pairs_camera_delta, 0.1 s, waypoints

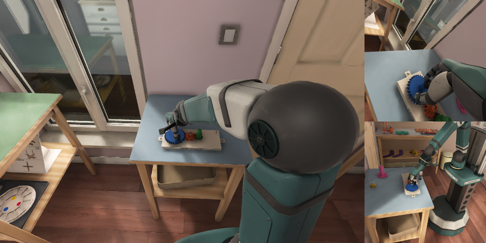R -39 47 749, 0 71 70, -37 -65 66, 27, tips 15 20 124, 15 80 126, 7 44 74. Camera 1436, 0 -71 -70

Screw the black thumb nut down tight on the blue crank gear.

position x=+6 y=-7 z=+7 rotation rx=+0.0 ry=+0.2 rz=+0.1 grip=-2 thumb thumb_x=+0 thumb_y=+0 thumb_z=+0 index index_x=-1 index_y=-6 index_z=+0 middle middle_x=+0 middle_y=+0 middle_z=-1
